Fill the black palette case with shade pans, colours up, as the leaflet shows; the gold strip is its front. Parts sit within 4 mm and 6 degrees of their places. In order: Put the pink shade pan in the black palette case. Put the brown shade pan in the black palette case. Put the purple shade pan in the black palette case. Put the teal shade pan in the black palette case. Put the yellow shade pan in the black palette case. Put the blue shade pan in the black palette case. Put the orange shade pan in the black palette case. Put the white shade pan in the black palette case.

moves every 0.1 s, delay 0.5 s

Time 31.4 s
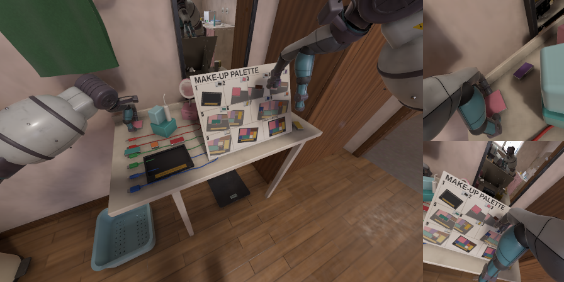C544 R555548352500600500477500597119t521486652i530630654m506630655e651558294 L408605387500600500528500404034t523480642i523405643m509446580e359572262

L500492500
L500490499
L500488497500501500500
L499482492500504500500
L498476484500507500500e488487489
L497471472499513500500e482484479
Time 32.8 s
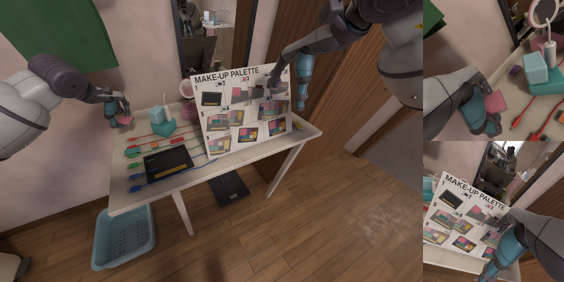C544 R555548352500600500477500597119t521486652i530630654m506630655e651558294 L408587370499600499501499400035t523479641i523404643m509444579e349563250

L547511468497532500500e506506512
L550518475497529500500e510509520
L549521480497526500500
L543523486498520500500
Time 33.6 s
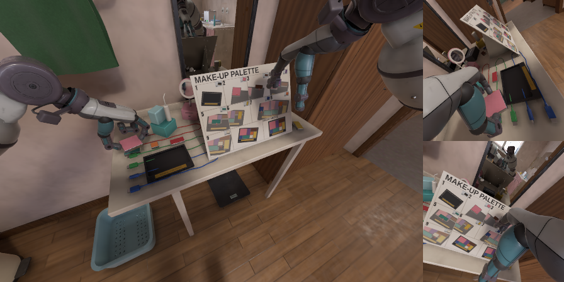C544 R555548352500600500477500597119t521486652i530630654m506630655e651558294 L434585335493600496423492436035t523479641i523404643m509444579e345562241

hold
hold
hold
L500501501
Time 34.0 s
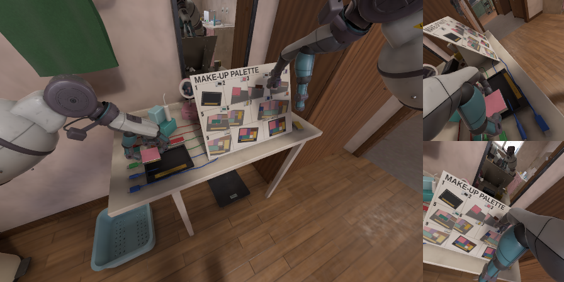C544 R555548352500600500477500597119t521486652i530630654m506630655e651558294 L447595331491600496411490455035t523479641i523404643m509444579e350568248

L500503502
L500505502
L500506503501499501500
L500505502
L500505501
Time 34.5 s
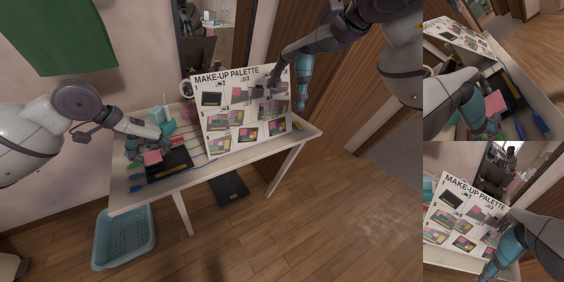C544 R555548352500600500477500597119t521486652i530630654m506630655e651558294 L448596331491600496411490456035t523479641i523404643m509444579e351569249

L500505500
L500506500
L500506500
L499506500
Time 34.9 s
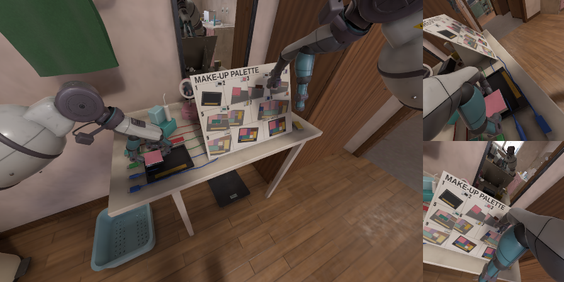C544 R555548352500600500477500597119t521486652i530630654m506630655e651558293 L448598332491600496411490456035t523479641i523404643m509444579e351570249

L499505500
L500503500
hold
hold
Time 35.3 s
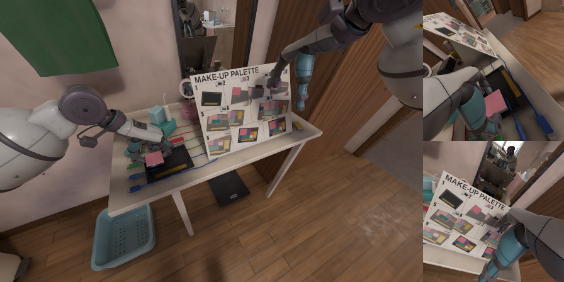C544 R555548352500600500477500597119t521486652i530630654m506630655e651558294 L448601332491599496411490455035t523479641i523404643m509444579e351571248

L499500502
L499500503t500496499i500504499
L499499502t500499500i500501500
L500498501t500500501i500500501
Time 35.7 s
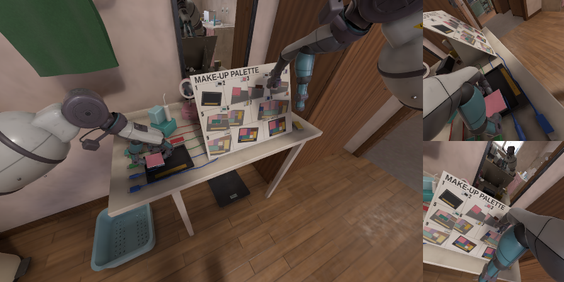C544 R555548352500600500477500597119t521486652i530630654m506630655e651558294 L448603332491599496411490455035t523479641i523405643m509444579e351572248

L500497500t500501502i500499502
L500498500i500499501m500501502
L499499500t500502501m500501507
L498499499i500499500m500502509
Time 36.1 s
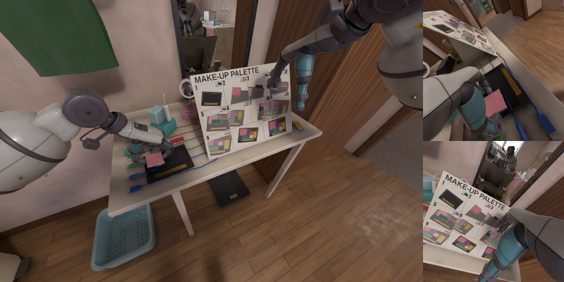C544 R555548352500600500477500597119t521486652i530630654m506630655e651558294 L448603333491599496411490455035t523480641i523404643m509444579e351572248

L496499498i499499500m500501509
L496500498m500500506
L498500499
L501500501
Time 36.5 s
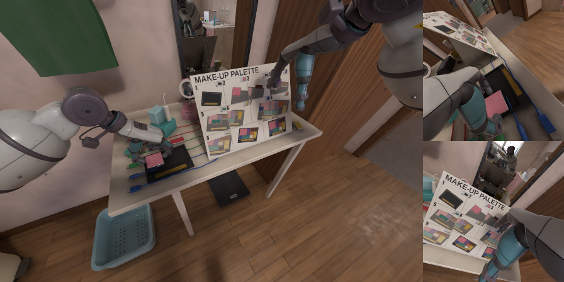C544 R555548352500600500477500597119t521486652i530630654m506630655e651558294 L448602333491599496411490455036t523481643i523403645m509445580e351571248

hold
hold
Lm500500501
hold
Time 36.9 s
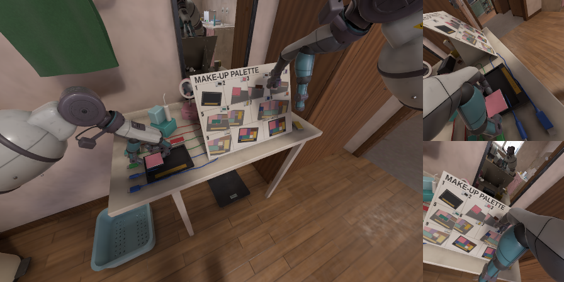C544 R555548352500600500477500597119t521486652i530630654m506630655e651558294 L446601332491599497411490455037t523482643i522402645m509446591e351571247

L500499500
R500497500 L500497500
R500493500e501491498 L500493500e502498500
R500489499e503484496 L500489500e504496499
R500484499e503480495 L500484500e505492499
R500481499e501479496 L500481499e505489499
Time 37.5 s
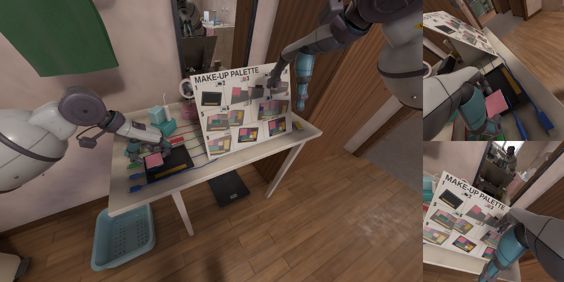C544 R555548352500600500477500597119t521486652i530630654m506630655e651558294 L447601333491599496411490455037t523482643i522402645m509446592e351571248

R500477500e500477497 L500477500e505486499
R500475500e500476498 L500474500e505484500
R500474500501500500500e499476499 L500474500e505484500
R500475500e499477498 L500476500e504483500
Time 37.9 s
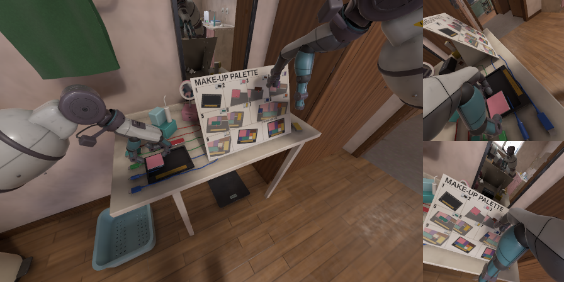C544 R555548353500600500477500597119t521486652i530630654m506630655e651557294 L446601334491599497411490455037t523482643i522402645m509446592e351573248

R500478500e500478498 L500478500e504482499
R500478500e500477498 L500478500e503482499
R500479500e500478498 L500479501e503482500
R500480500e500479498 L500480501e503483500
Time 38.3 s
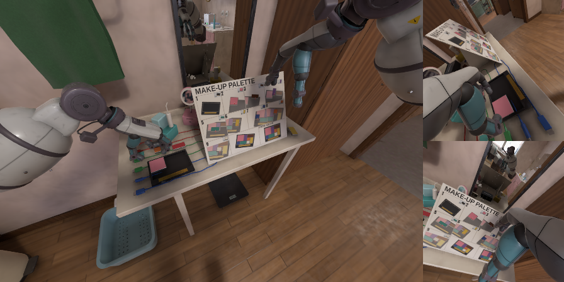C544 R555547355500600500477500597119t521486652i530630654m506630655e651557296 L446600336491600497411490455037t523482643i522402645m509446592e353577250

R500480500e500480498 L500480500e503483499
R500479500e500479498 L500479500e503482499
R500477500e500477498 L500478500e503480499
R500477500e500476498 L500477500501500501500e502480499
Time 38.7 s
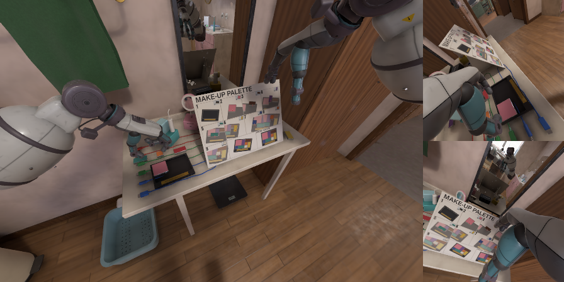C544 R554546357500600501477499597119t521486652i530630654m506630655e650556297 L445599338491599496411490455037t523482643i522402645m509446592e354579252

R500478500e500477498 L500477500e502480499
R500477500e500478498 L500477500e502480499
R500477500e500477497 L500478500e503480499
R500477500e501476497 L500478500e503479498
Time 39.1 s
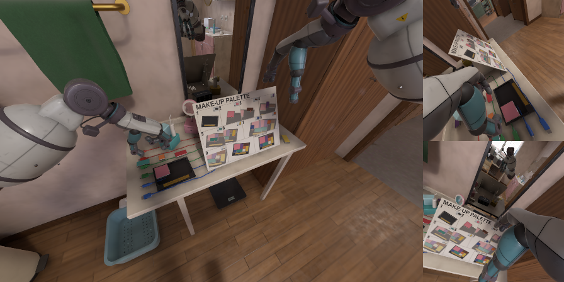C544 R554546359500600501477499597119t521486652i530630654m506630655e649557299 L445599340491599496411490455037t523482643i522402645m509446592e355580254

R500477500e501475496 L500477500e503478498
R500474500e501474497 L500473501e503476499
R500475500e501474496 L500475500e503477498
R500477499e501475495 L500477500e503477497
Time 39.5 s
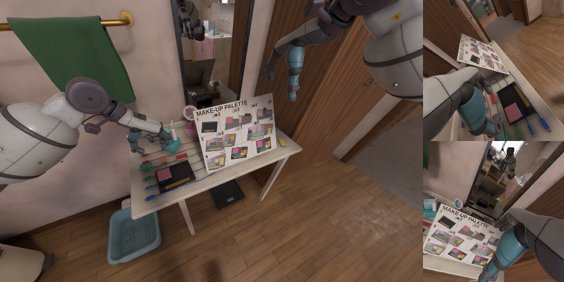C544 R553546362500600501477499597119t521486652i530630654m506630655e649556301 L444599343490599497411490455037t523482643i522402645m509446592e355581256

R500477499e501475494 L500477500e503477497
R500476500501500500500e501474494 L500476500e503476497
R500477500e501474494 L500477500e503476496
R500479500e501475493 L500479500e504477495
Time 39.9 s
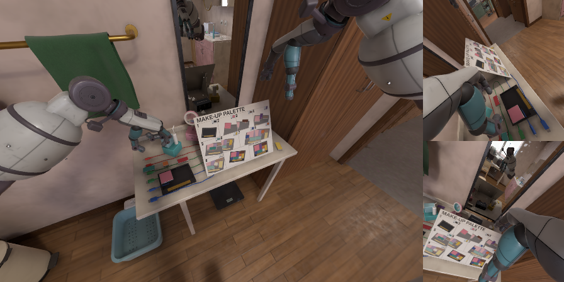C544 R553546365500600501477499597119t521486652i530630654m506630655e648556302 L443600346490599497411490455037t523482643i522402645m509446592e356583259

R500478500e501474492 L500478500e505477494
R500479500e501473491 L500479500e506477493
R500481500e501473490 L500482500e506477492
R500487500499500500500e502475489 L501487499e507478491
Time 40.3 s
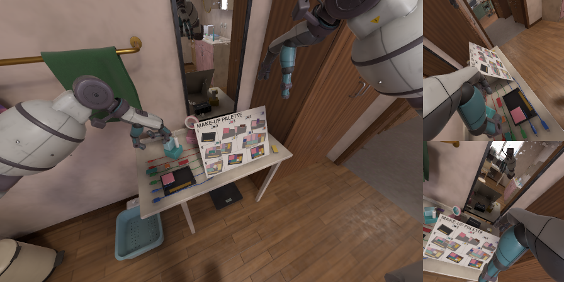C544 R552548369500600501477499597119t521486652i530630654m506630655e647556305 L442601350490599497411490455037t523482643i522402645m509446592e356584262

R500492500e501482491 L500492499e506486493
R500497501e501490495 L500497500499500500500e505495496
R500503502499500500500 L500503500e504503499
L500500501
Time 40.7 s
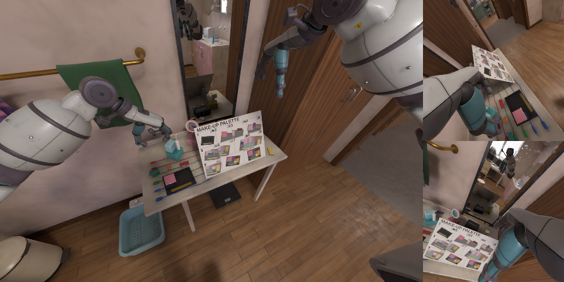C544 R550551375500600501477499597119t521486652i530630654m506630655e646557308 L441604357490599497411490455037t523482643i522402645m509446592e357586266

hold
hold
hold
R500498499 B501499500
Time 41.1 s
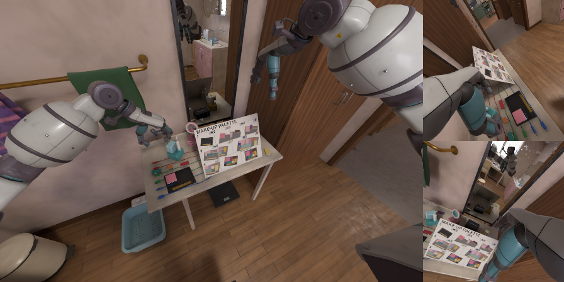C544 R549556381500600500477500597119t521486652i530630654m506630655e645557311 L440609362490599496411489455037t523482643i522402645m509446592e358587270

L500499500 B503495500
B506490500
B510484500
B514479500
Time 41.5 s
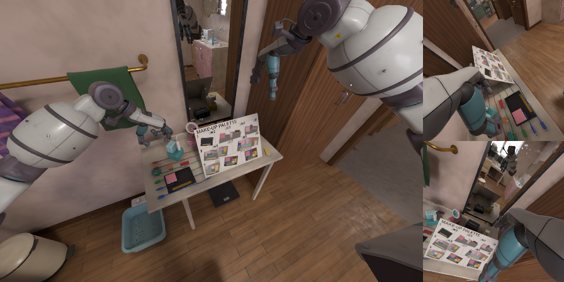C544 R549556382500600499477501597119t521486652i530630654m506630655e645557311 L440610362490599496411489455037t523482643i522402645m509446592e359588269

B517474500
B519470500
B521467500
B523465500
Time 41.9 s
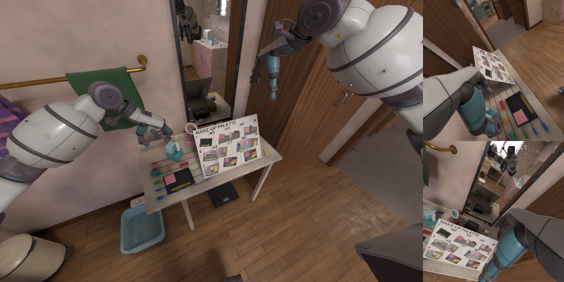C544 R549556382500600500477500597119t521486652i530630654m506630655e645557311 L440609362490599496411490455037t523482643i522402645m509446592e359588269

B524463500
B524463500
B524463500
B523464500
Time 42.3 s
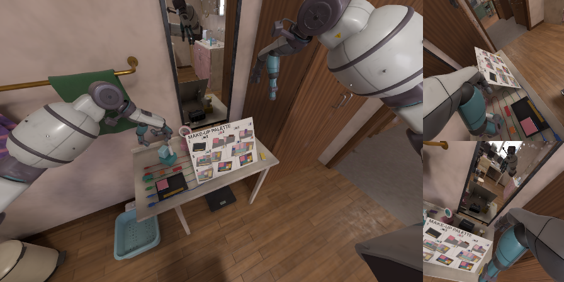C544 R549556382500600500477500597119t521486652i530630654m506630655e644557309 L440609362490599496411489455037t523482643i522402645m509446592e358588268

B522466500
B520470500
B517474500
L499499499500500499500 B514478500
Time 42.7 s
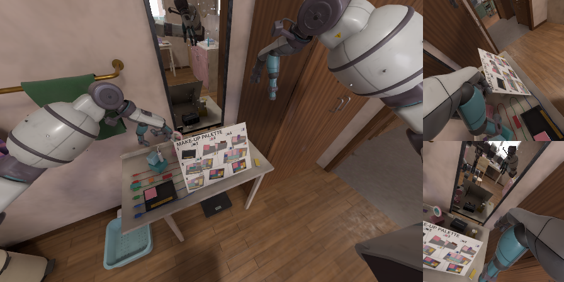C544 R549556381500600500477500597119t521486652i530630654m506630655e643557309 L440609362490599496411489455037t523482643i522402645m509446592e357588267

B511483500
B508488499
B504494499
hold
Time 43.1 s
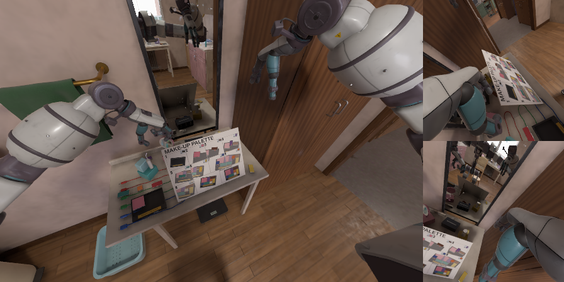C544 R549556381500600499477500597119t521486652i530630654m506630655e643557309 L439609362490599496411489455037t523482643i522402645m509446592e357588268

hold
hold
L500500500
hold
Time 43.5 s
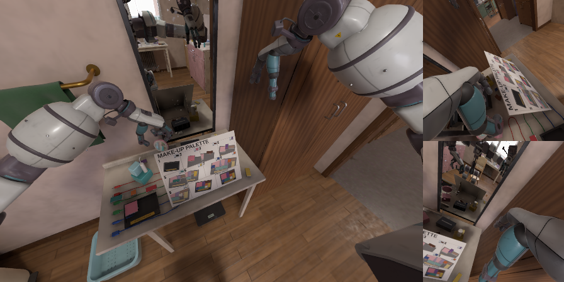C544 R549556381500600499477501597119t521486652i530630654m506630655e644557310 L440609362490599496411490455037t523482643i522402645m509446592e358588268

hold
hold
hold
hold
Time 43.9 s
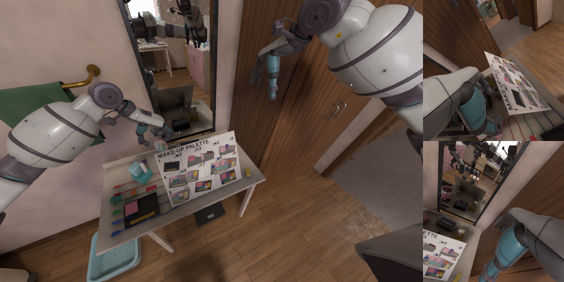C544 R549556382500600500477500597119t521486652i530630654m506630655e645557311 L440609362491599496411490455037t523482643i522402645m509446592e359588269

Le496492500
Le490480499
Le487471499
Le487469498
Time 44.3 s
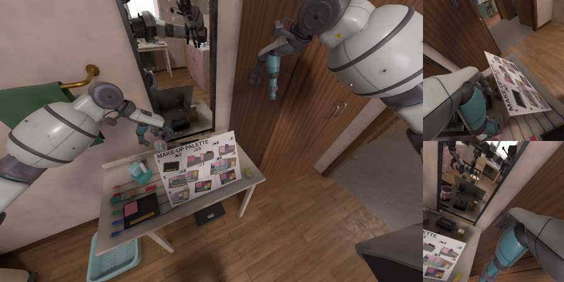C544 R549556381500600500477500597119t521486652i530630654m506630655e645557311 L440609362491599496411490455037t523482643i522402645m509446592e359588269

Le488470499
Le489470499
Le491470499
Le492470499
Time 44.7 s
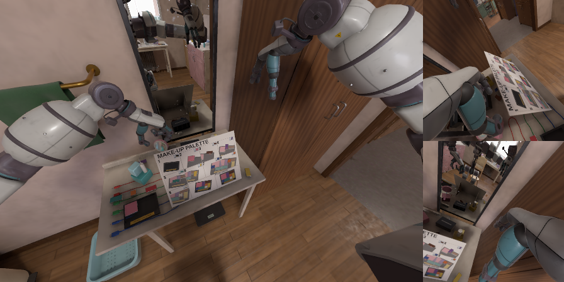C544 R549556381500600500477500597119t521486652i530630654m506630655e645557311 L440609362490599496411490455037t523482643i522402645m509446592e357584269

Le493471500
Le494472500
Le495471500
Le497471501
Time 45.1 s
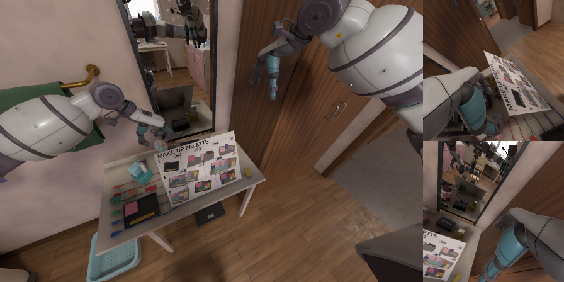C544 R549556381500600500477500597119t521486652i530630654m506630655e645557311 L440609362490599496411489455037t523482643i522402645m509446592e352572269

Le498472501
L500500500e499472501
Le499471501
R500501500 Le500472502
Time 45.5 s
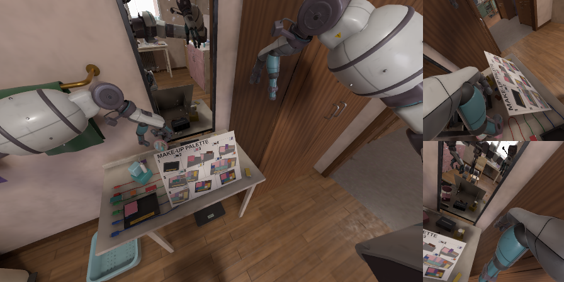C544 R549556381500600500477500597119t521486652i530630654m506630655e645557311 L440609362490599496411490455037t523482643i522402645m509446592e349559269

Le501472502
Le503471502
Le504471503
Le504472503
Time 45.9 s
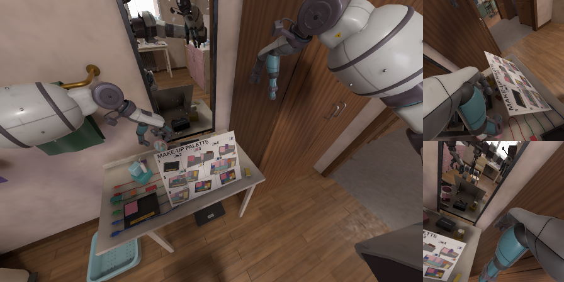C544 R549556382500600500477500597119t521486652i530630654m506630655e645557311 L440610362490599496411490455037t523482643i522402645m509446592e348547270

Le505473503
Le506471502
Le508470503
Le509471504
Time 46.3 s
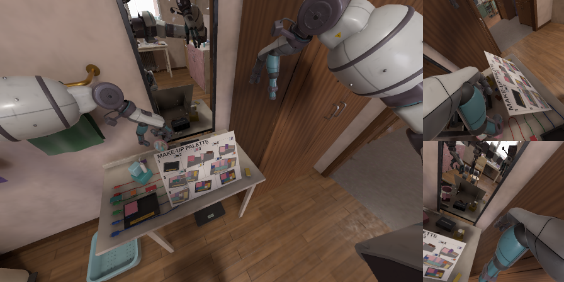C544 R549556382500600500477500597119t521486652i530630654m506630655e645557311 L440610362491599496411490456037t523482643i522402645m509446592e349535270

Le510473505
Le511473505
L499500500e510476504
Le507484502
